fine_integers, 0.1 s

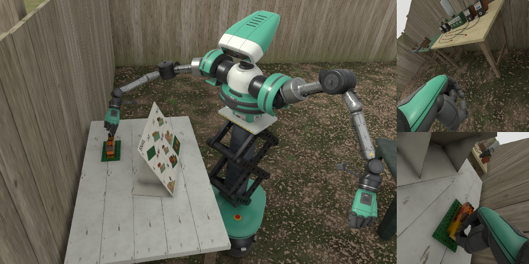R 595 -417 73, 22 -12 -97, 50 86 1, 4, tips 16 33 124, 16 58 125, 7 45 63, -10 43 56, -22 42 51. L 254 734 173, -1 0 -100, -90 -43 1, 0, tips 17 -37 106, 18 -57 108, 6 -43 74, -10 -40 66, -21 -39 59. Base. Camera 1157 872 1001, -57 -61 -55, -75 65 5
59492,-41745,7288,7576,27893,-855,365,1558,3275,12432,1617,5764,12522,680,4516,6293,-972,4281,5605,-2195,4201,5072,25404,73446,17335,26468,-16776,-175,0,1708,-3667,10593,1844,-5735,10798,638,-4340,7423,-971,-4011,6577,-2141,-3896,5943,0,0,0

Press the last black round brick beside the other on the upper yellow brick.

59506,-41726,6853,7560,27936,-872,18,1828,4979,11919,1863,4223,11896,677,4522,6290,-991,4219,5595,-2128,4123,5133,25485,73418,17348,26467,-16776,-192,28,1707,-3738,10554,1819,-5775,10815,632,-4350,7469,-973,-4012,6580,-2113,-3925,5930,0,-2,-2
